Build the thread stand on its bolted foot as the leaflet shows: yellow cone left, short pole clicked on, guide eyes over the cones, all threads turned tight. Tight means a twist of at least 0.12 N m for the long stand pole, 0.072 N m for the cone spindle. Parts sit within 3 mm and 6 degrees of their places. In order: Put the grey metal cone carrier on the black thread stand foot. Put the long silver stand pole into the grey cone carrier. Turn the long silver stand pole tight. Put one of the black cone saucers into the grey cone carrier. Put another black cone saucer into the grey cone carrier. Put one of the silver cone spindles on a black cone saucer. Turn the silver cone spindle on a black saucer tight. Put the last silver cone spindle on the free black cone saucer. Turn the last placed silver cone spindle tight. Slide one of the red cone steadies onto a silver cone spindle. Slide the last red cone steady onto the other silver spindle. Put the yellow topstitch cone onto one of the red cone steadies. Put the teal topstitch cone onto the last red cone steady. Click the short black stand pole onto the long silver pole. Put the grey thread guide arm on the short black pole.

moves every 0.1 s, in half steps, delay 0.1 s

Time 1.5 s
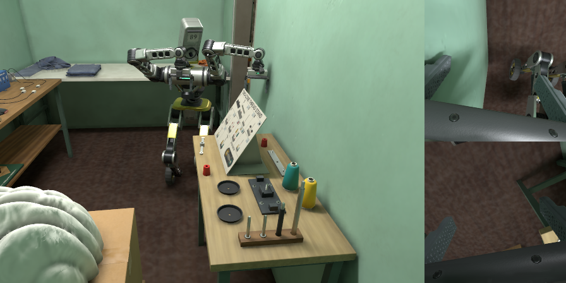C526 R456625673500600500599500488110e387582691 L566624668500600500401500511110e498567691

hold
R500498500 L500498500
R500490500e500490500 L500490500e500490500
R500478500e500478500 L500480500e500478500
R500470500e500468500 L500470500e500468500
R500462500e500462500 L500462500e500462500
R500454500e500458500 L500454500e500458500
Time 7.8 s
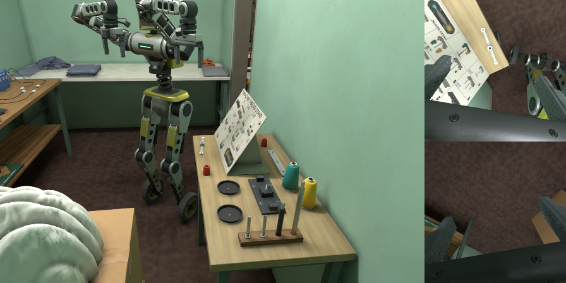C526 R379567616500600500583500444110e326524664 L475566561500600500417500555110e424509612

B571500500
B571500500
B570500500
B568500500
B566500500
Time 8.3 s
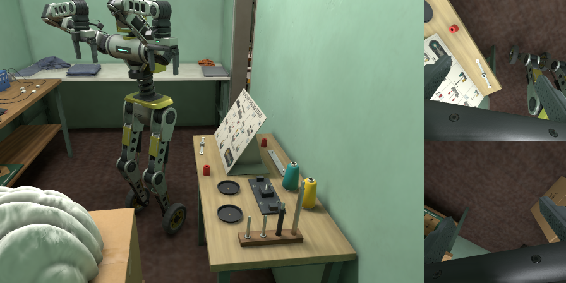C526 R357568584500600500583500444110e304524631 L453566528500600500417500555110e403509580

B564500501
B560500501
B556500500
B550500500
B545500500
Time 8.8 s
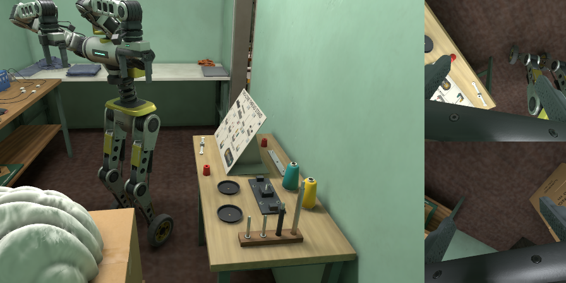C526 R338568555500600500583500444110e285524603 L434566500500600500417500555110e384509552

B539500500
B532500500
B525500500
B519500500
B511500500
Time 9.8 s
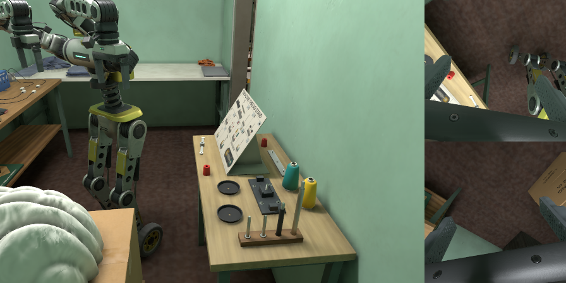C526 R326567536500600500584500445110e272524583 L423566481500600500416500554110e371509532

B508500519
B509501523
L502500500 B511501527
B512500531
B513500536
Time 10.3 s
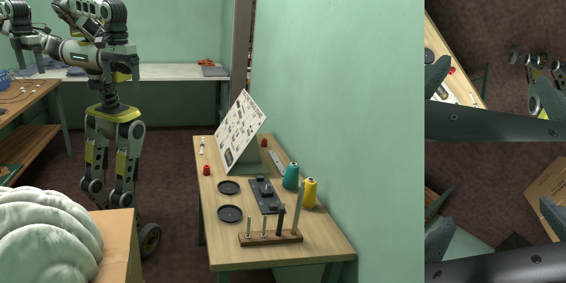C526 R330567529500600500588500452110e273524571 L430566482500600500412500548110e375509529

R500500500 B514500539
B516501543
B518501546
B519501550
B520501553
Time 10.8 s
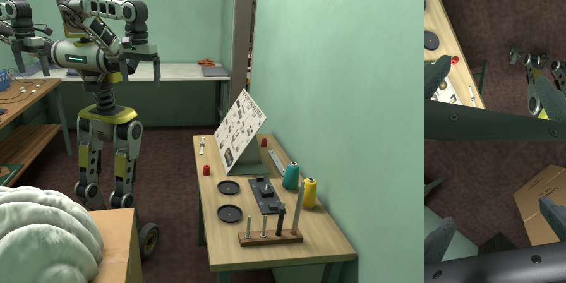C526 R339567516500600500594500466110e276524550 L445566486500600500406500534110e384509524

L502500502 B521501557
R502500500 B522501560
B523501563
B524502566
B526502568
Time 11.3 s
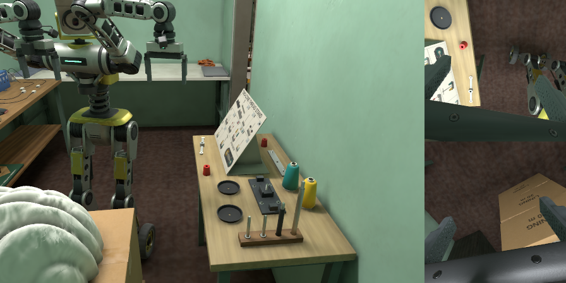C526 R355567502500600500599500488110e286524520 L465566496500600500401500512110e397509519

B527502571
B527502573
B528502575
B529502577
B529502580
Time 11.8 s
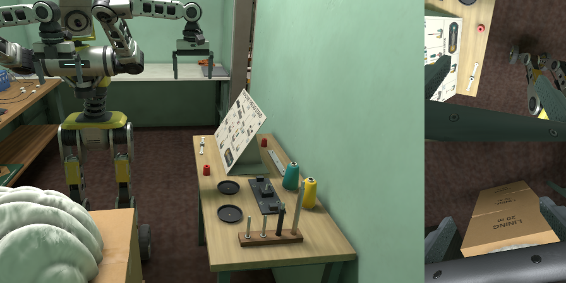C526 R378567489500600500599500515110e307524488 L487566513500600500401500485110e414509517

B530502581
B531502582
B531502583
B531503585
B532503586
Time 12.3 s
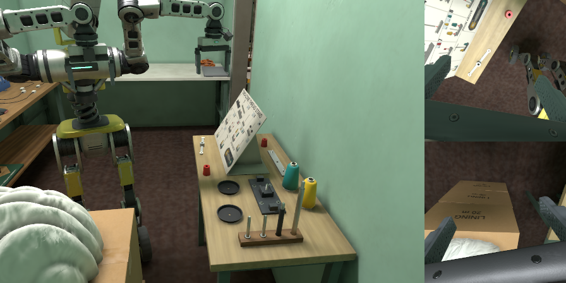C526 R408567482500600500589500545110e341524460 L504566539500600500411500455110e434509520

B532502586
B532502586
B532503586
L501500502 B532503586
R502500501 B532502586
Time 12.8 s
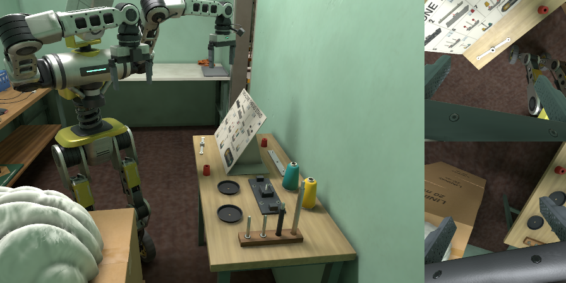C526 R440567486500600500570500571110e384524443 L512566571500600500430500428110e452509530

B532502586
B532503585
B531503584
B531502583
B530502582
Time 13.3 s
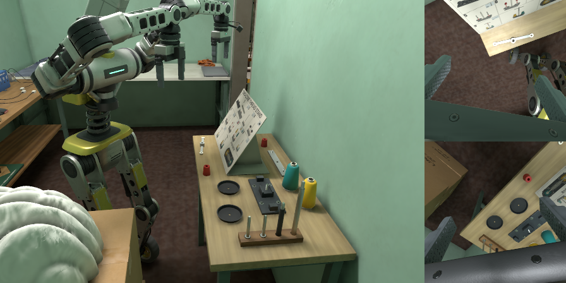C526 R469567500500600500543500590110e430524441 L510566603500600500457500410110e466509546

B530502581
B529502579
B529502577
B528502575
B527502573
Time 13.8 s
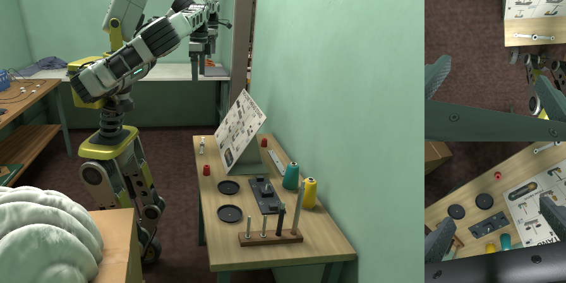C526 R491567521500600500514500599110e471524453 L498566632500600500487500401110e474509564

B526502570
B525502568
B524501565
B523501562
B522501559
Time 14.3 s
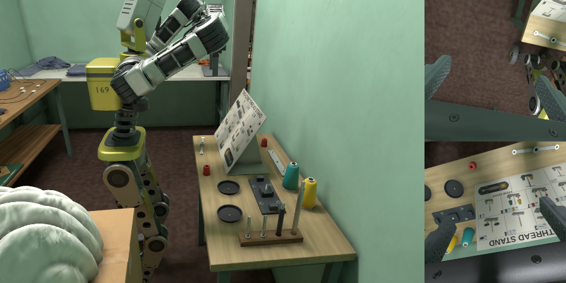C526 R504567544500600500487500599110e503524473 L482566653500600500513500401110e476509581

B521501556
L500500500 B520501553
B519501549
L501500499 B517501546
B515500542
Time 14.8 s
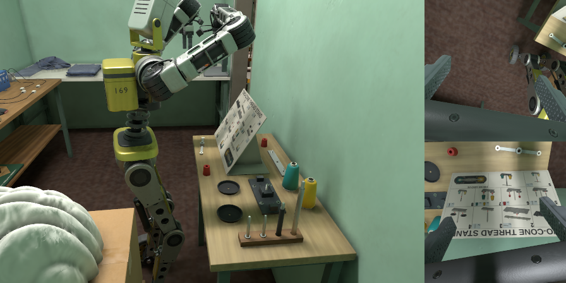C526 R509567564500600500467500594110e524524494 L465566666500600500534500406110e475509594

R499498498 B514500538
B513500534
B512501531
B510501527
R500500500 B508500522
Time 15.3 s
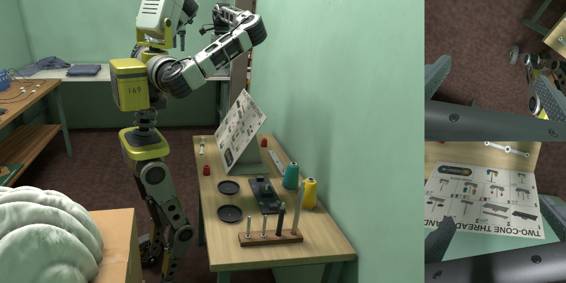C526 R511567578500600500453500589110e535524511 L453566672500600500547500412110e472509602

B506500518
R501500497 L503500498 B505500514
L503500501 B504500510
B502500505
hold
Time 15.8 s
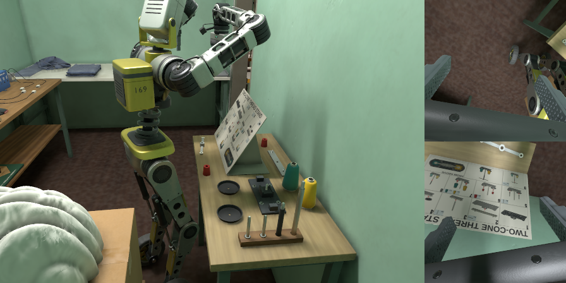C526 R510567584500600500448500585110e539524518 L447566674500600500553500415110e471509606

hold
E496501
E480504
E454509
E422514
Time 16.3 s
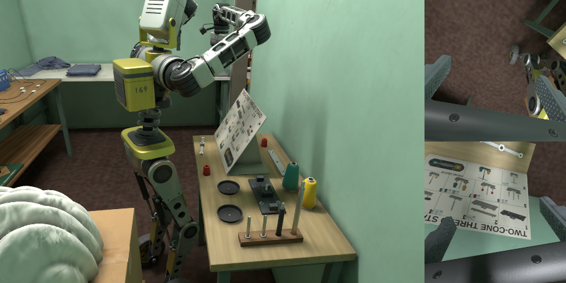C526 R510567584500600500448500585110e539524519 L447566675500600500553500415110e471509606

E392520
E368524
E351528
E342530
E342530
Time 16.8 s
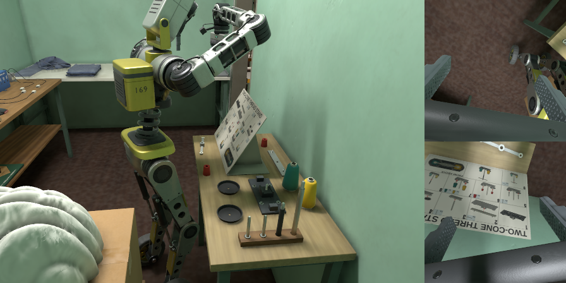C526 R510567584500600500448500585110e539524519 L447566675500600500553500415110e471509606

E352528
E370524
E395519
E426513
hold
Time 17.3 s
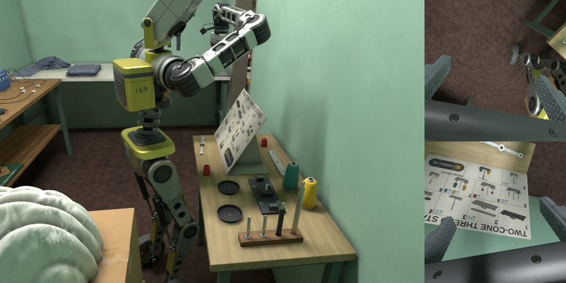C526 R510567584500600500448500585110e539524519 L447566674500600500553500415110e471509606

hold
hold
hold
hold
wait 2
R507508496500504500500
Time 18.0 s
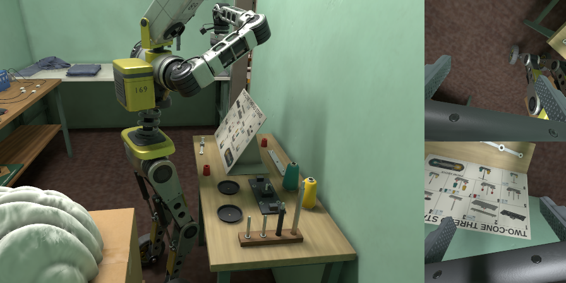C526 R510567584500600500448500585110e539524519 L447566674500600500553500415110e471509606

R516516492500510500500
R536526487500520500500
R556534481500528500500
R567536478500534500500
R572536478500536500460
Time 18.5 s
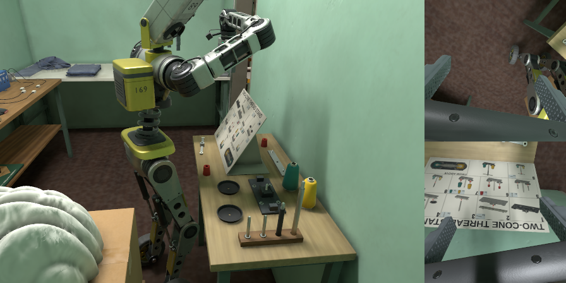C526 R520574581500600500463500593110e543527514 L447566675500600500553500415110e471509606

R574534479500536500460
R577534480500536500460
R576534478500538500477
R573536477500538500500e511514468
R573538475499536498500
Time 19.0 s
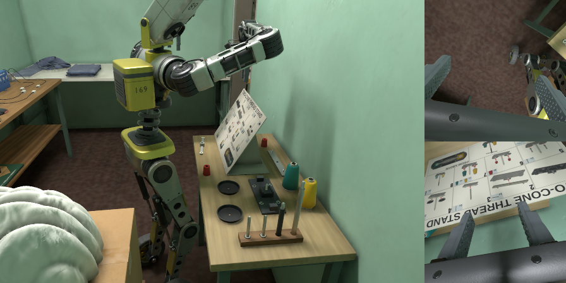C526 R540583575499600500498500600058e548533504 L447566674500600500553500415110e471509606

R570540474499536498500
R566544472500536500500
R564548471500536500500
R560552468500536500500
R556556468502536499500
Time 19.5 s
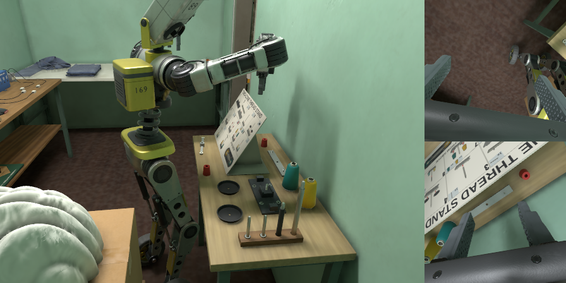C526 R559596567499600500532500595058e551539496 L447566674500600500553500415110e471509606

R549560464499536498500
R544564463499536498500
R536566464500536500500
R529570463500536500500e504524476
R524572463500536500500
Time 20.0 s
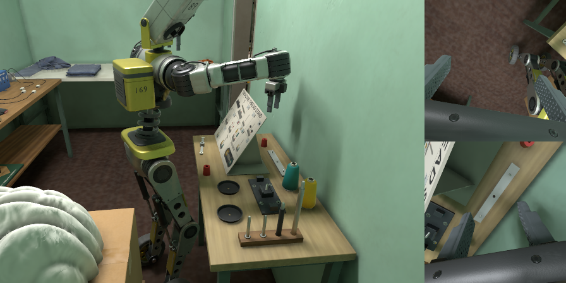C526 R571613557500600500562500578058e553548489 L447566674500600500553500415110e471509606

R519572462502536499500
R514574462499538498500
R509576464500536500500
R507578465500536500500
R505578464500536500500
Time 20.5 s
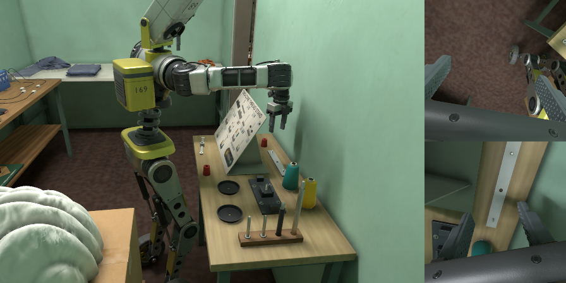C526 R575634547500600500586500552058e554556482 L447566675500600500553500415110e471509606

R505578466500536500500
R506578468500536500500e499526494
R508574471501534497500
R511566477501532497500
R511548481500524500500
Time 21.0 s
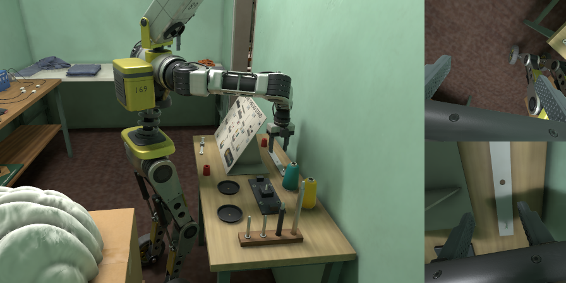C526 R577655538500600500598500520058e554564480 L447566675500600500553500415110e471509606

R511528490500514500500
R504512496
hold
R500500500
hold
hold
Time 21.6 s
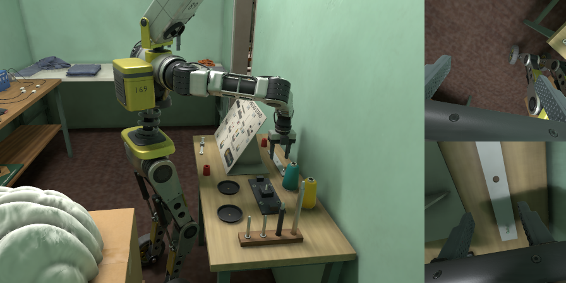C526 R579661536500600500599500511058e554568480 L447566674500600500553500415110e471509606

hold
hold
R501498502
hold
R501500502
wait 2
R503510496
R504522496
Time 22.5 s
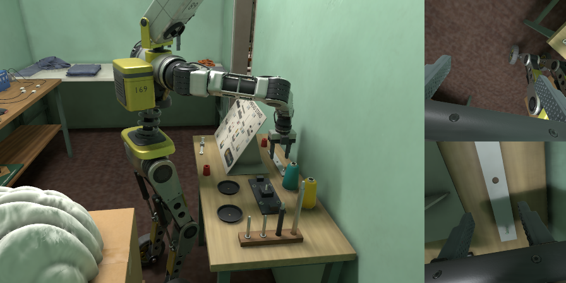C526 R579660537500600500599500511058e554568480 L447566674500600500553500415110e471509606

R504538496
R502548499
R502542499
R500526500
R500512500
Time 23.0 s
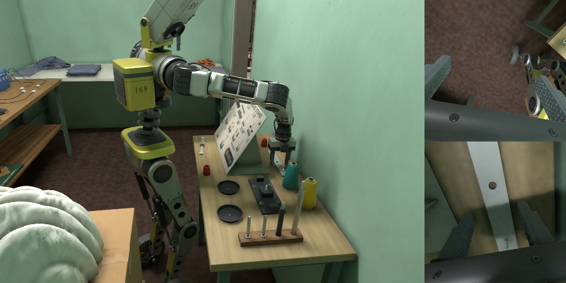C526 R580670536500600500599500511058e554573483 L447566675500600500553500415110e471509606

hold
hold
hold
R500500500500500500460
R500500500500500500460
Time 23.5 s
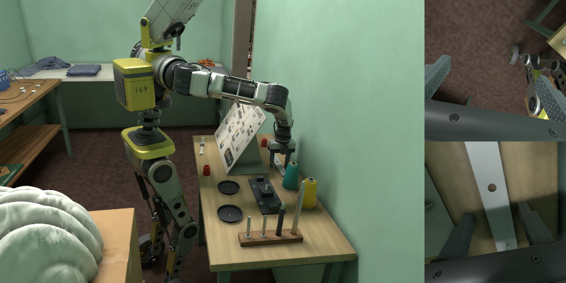C526 R580672536500600500599500511056e553574484 L447566674500600500553500415110e471509606

R500500500500500500460
hold
R500494500
R500480500
R498458505
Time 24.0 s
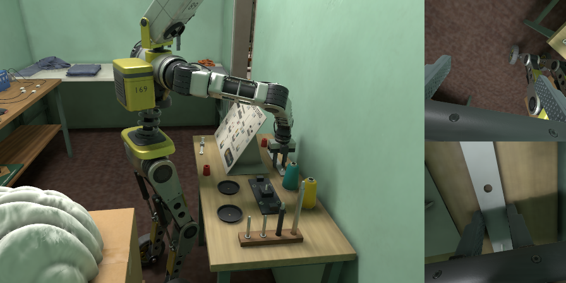C526 R580671536500600500599500511030e553574483 L447566674500600500553500415110e471509606

R492432515
R486414525
R484408535e504452503
R483406542e504452512 Le500500500
R485404546e502454517
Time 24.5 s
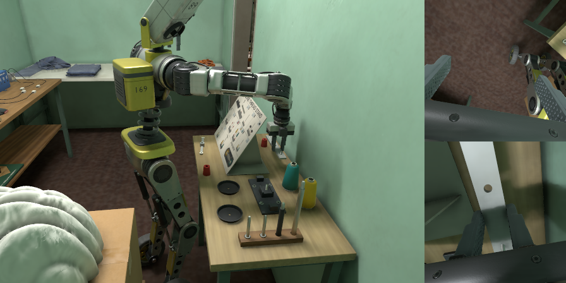C526 R577650542501600500599499511030e554564481 L447566674500600500553500415110e471509606

R489404541
R494402537
R495404536
R498410532
R501428524
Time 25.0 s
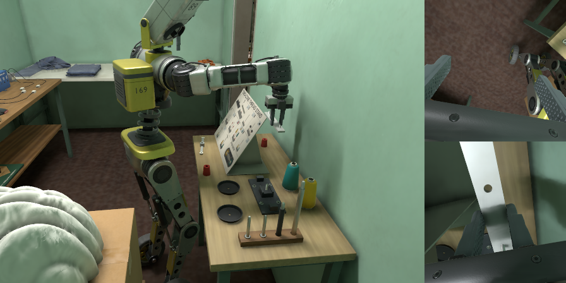C526 R574624553500600500599500511030e554553485 L447566674500600500553500415110e471510606

R501452515
R502474508
hold
hold
R500500500
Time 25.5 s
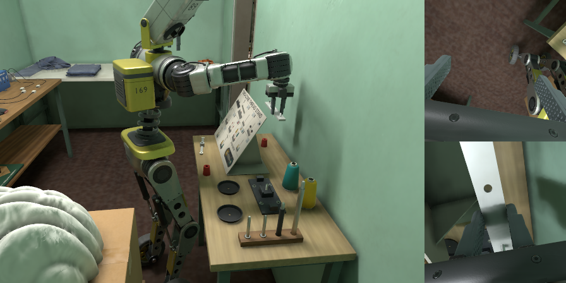C526 R575615555500600500599500511030e553548487 L447566674500600500553500415110e471510606

hold
B500500498
B500500489
B500500477
L502500499 B500500464
R501500497501502502500 B500500454
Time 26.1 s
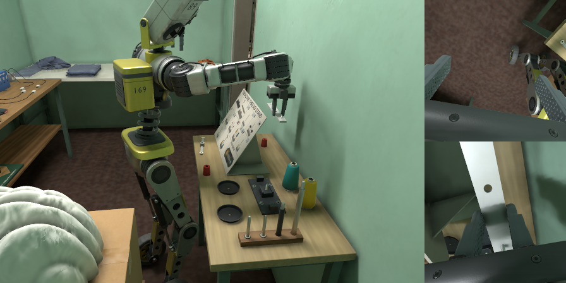C526 R575615549500600500600500507030e552548484 L453566674500600500549500413110e473510605

L502500499 B500500444
L502498499 B500500436
R499498498 B500500430
L502500499 B500500427
B500500425
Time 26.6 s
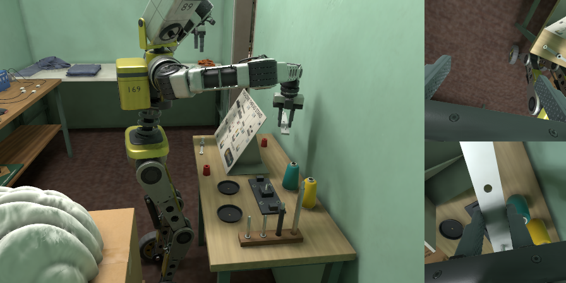C526 R575615517500600500598501482030e538548460 L486566667500600500527500404110e488510596

R500498500 B500500424
B500500426
B500500431
B500500437
B500500445
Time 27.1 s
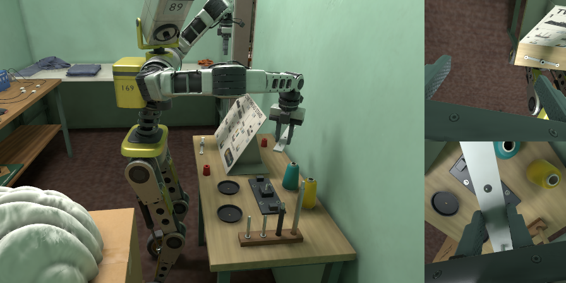C526 R565615480500600500590500456030e513548436 L521566649500600500499500400110e503510581

L499500502 B500500454
R501500503 B500500465
B500500477
R501498503 L497500503 B500500489
R501498503
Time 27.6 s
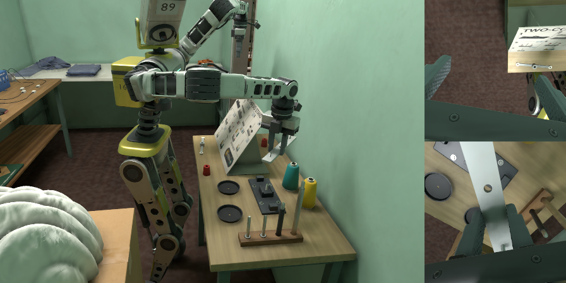C526 R556615464500600500583501444030e496548426 L536566637500600500485500401110e510510570

hold
hold
hold
R499508502500496500500
R498518506500490500500
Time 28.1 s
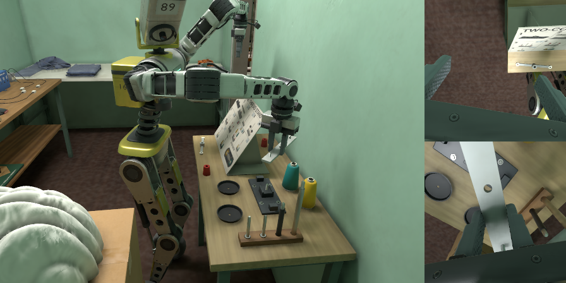C526 R556615464500600500583500444030e496548426 L535566638500600500485500401110e510510570

R494534508500480500500
R493548510501472498500
R491560511500468500500
R490564513500466500500
R491564516501466498500
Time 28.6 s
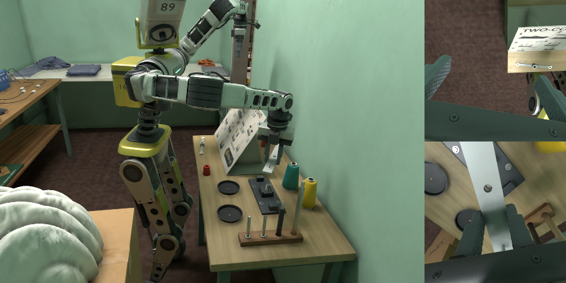C526 R555627467499600500594500465030e498553426 L535566638500600500485500401110e510510570

R491564516501466498500
R489564515500464500500
R489564515500464500500
R492560514500468500500
R493554512500470500500e513522514
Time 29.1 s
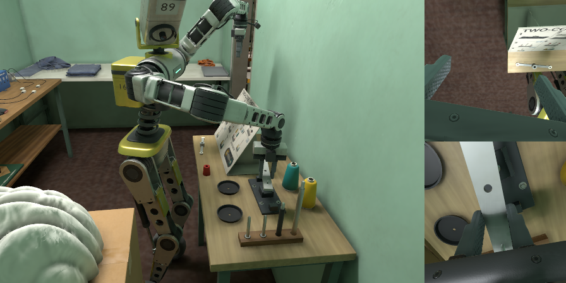C526 R552646471500600500600500498030e500562428 L536566638500600500485500401110e510510570

R496540509502478501500
R498524506503488499500
R497510503501494498500
R497502501500498500500
hold
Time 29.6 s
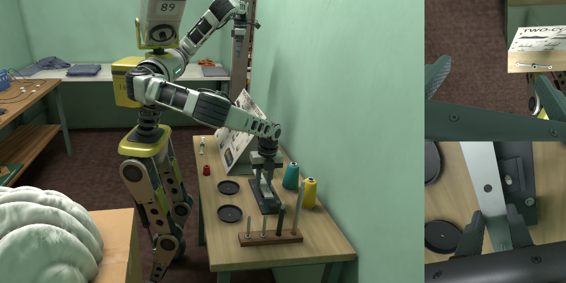C526 R551654473500600500599500513030e502566430 L535566638500600500485500401110e510510570

hold
R518500499
R534504497
R532510496500498500500
R520516498
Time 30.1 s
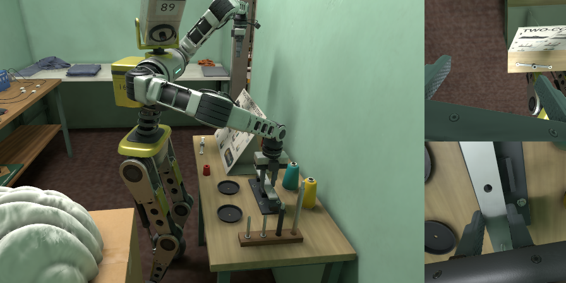C526 R555654472500600500599500512030e504567432 L536566638500600500485500401110e510510570

R511518500
R504520500
R500524500
R498528499
R500526500
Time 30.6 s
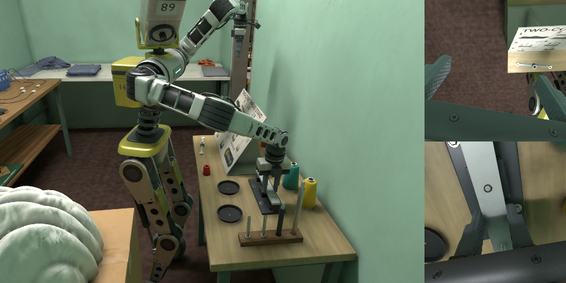C526 R557660472500600500599500513030e505571435 L536566638500600500485500401110e510510570

R500522500
R500512500
hold
hold
R500502500500500500518
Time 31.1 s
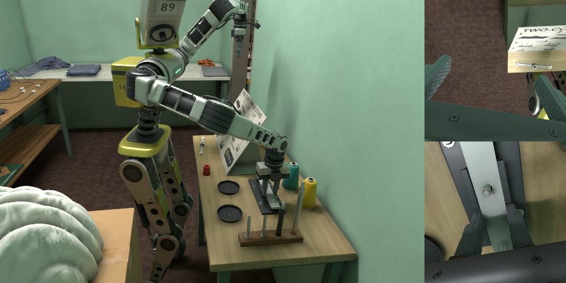C526 R557664472500600500599500513030e506574436 L535566638500600500485500401110e510510570

hold
hold
hold
R500498500
R500488500
R500474500
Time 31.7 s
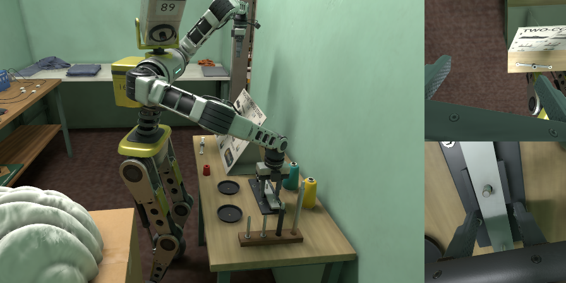C526 R557664472500600500599500513048e506574436 L535566638500600500485500401110e510510570

R499460497
R501450494
R500442480500492500500
R502436464499482502495
R504428450499474502500
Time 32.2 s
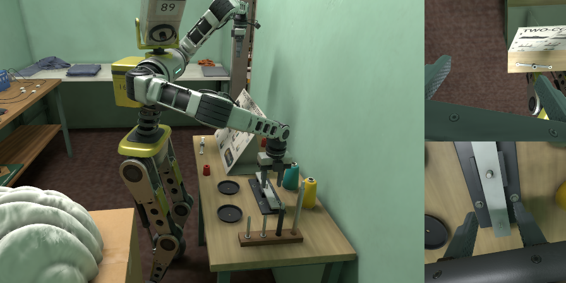C526 R557651469500600500598500517048e504568432 L536566638500600500485500401110e510510570

R504422441500472500500e472458468
R506422435500472500500
R510424432500470500500
R512426431500470500500
R516428428499472502500
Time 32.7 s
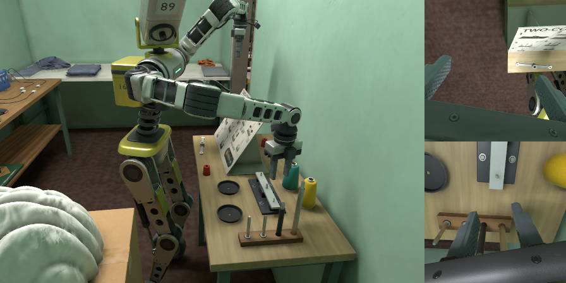C526 R559630452501600500590499543043e496558424 L535566638500600500485500401110e510510570

R521434426499472502500
R525442426500470500500
R532456427500472500500
R534472432499476502500
R528492451499484502500
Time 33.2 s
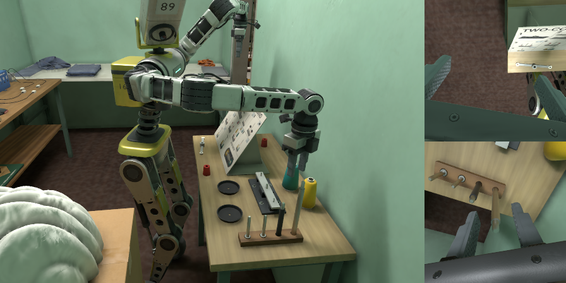C526 R566614432500600500576500565043e494554423 L535566638500600500485500401110e510510570

R517506470498494499500
R508508486
hold
hold
hold
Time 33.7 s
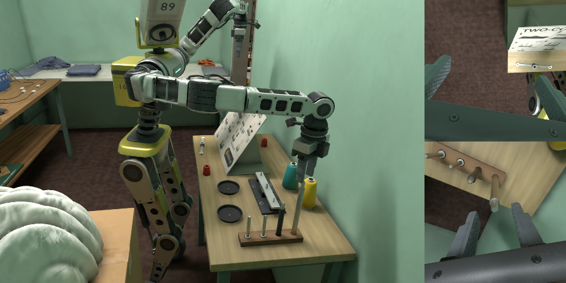C526 R570615426500600500573500569043e498555426 L535566638500600500485500401110e510510570

R498516499
R498536499
R500562500
R500574500
R500564500
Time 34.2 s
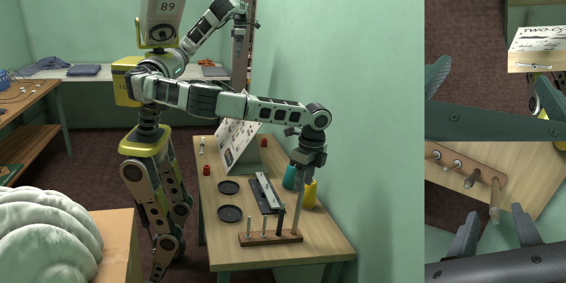C526 R569625426500600500573501569043e498559426 L535566638500600500485500401110e510510570

R500542500
R500520500
hold
hold
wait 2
R500498500500500500460
